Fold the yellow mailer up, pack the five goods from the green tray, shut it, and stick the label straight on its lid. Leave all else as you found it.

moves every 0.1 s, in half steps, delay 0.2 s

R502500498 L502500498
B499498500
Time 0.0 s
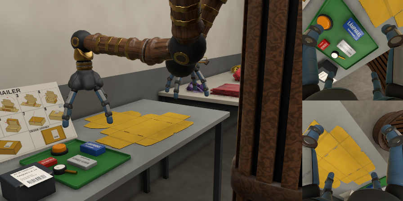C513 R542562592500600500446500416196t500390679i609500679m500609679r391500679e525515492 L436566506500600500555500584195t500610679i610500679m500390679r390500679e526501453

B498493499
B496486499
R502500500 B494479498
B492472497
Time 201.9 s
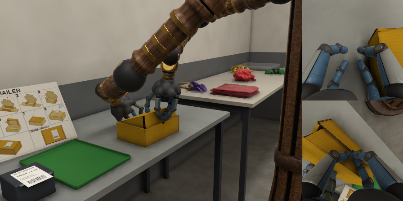C513 R511583556490599509436500423006t500487679i511500679m500513679r406501678e566469631 L475601605547568556585448492044t500532679i532500679m500468679r468500679e482524473

R500486500472500465500r505498502
R496488500477500473500r505496502e502512498
Rr505495502
Rr504495501
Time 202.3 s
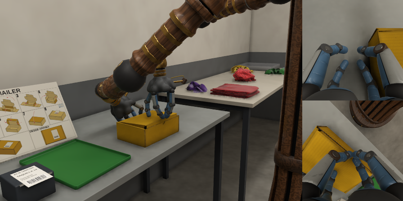C513 R512581555513599490437501423006t500487679i511500679m500513679r408502679e568470632 L475601605547568556585448492044t500532679i532500679m500468679r468500679e482524473

R502500498500500500500r503497500
Rr500500499
Rr498503499
Rr497503499
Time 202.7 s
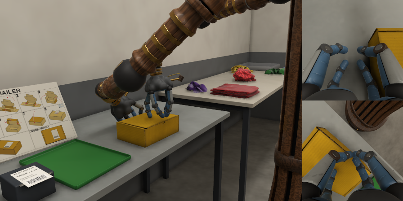C513 R512580555518597486437500423006t500487679i511500679m500513679r411496680e568470632 L475601605547568556585448492044t500532679i532500679m500468679r468500679e482524473

hold
R502500500r498501500
R500500502498500498500r499501500
R500500502495500493500 L500502500
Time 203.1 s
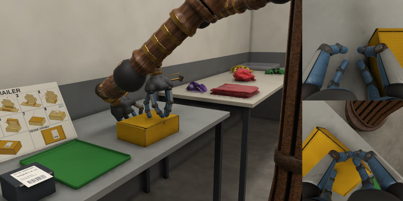C513 R512580555518597486437500423006t500487679i511500679m500513679r409499679e568470632 L475601605547568556585448492044t500532679i532500679m500468679r468500679e482524473

R496484502493500493500
R493466507495500495500
R480470516502500502500 L502500500
R469492526509500511500e492478499 L500498498
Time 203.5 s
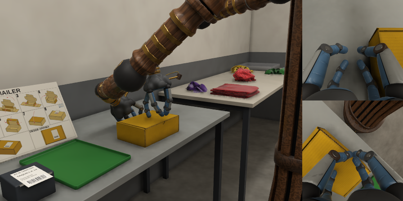C513 R511577556522596482437500423006t500487679i511500679m500513679r408500679e568471632 L475601605547568556585448492044t500532679i532500679m500468679r468500679e482524474

R471514524516500520500e492480499 L476478481
R484528514521500526500e494486499 L441452457
R498532500519500524500e494494497 L424440434502496500500
R505532493516500520500 L428442418502492500500
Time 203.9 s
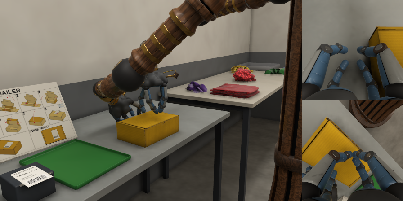C513 R505577561512599491437500423006t500487679i511500679m500513679r408500679e567466632 L471598602547568556585448492044t500532679i532500679m500468679r468500679e481523472

R509528493514500516500 L435446411504484500500e505522405
R507520495512500515500 L437446409508476499500e528540396
R505518495 L441450404510470501500e553556403
R504520496 L446454402508470501500e564554412
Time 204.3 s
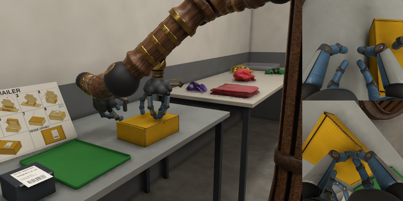C513 R505583561497600503437500423006t500487679i511500679m500513679r408500679e566466631 L455585585540567563586449499044t500532679i532500679m500468679r468500679e477524454

R504514500 L462464402508472499500e565546418
L481476406508474499500e572546423
R502500500 L495484408506476499500e581546436
R502490500 L502490415506480499500e583542450
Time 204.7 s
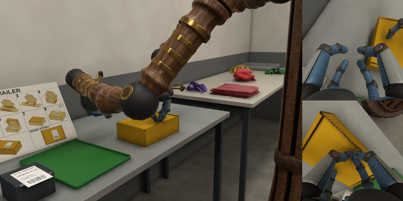C513 R505586561495600504437500423006t500488679i511500679m499513679r408500679e565468631 L443575563524562575585449516044t500532679i532500679m500468679r468500679e491535433

R502476500 L507494423506482499500e582538464
R502470502 L510494426504482500500
R501480506500510500500 L508494431504484500500
R499490512500522500500 L507496437504486500500e582534513
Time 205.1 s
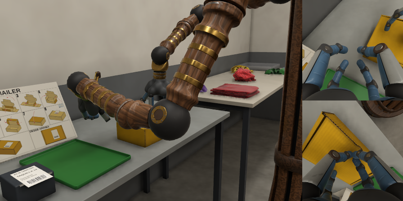C513 R505583560495600504437500423006t500487679i511500679m499513679r408500679e565467631 L443573545510558580581449527044t500532679i532500679m500468679r468500679e510545421

R498496516498528498500 L505496441504486498500e588538544
R498498516498530498500 L507496443504486498500e588538568
R500498516498530498500 L507498443502488500500e581530575
R500496514498528498500 L503498443502488500500e568520585
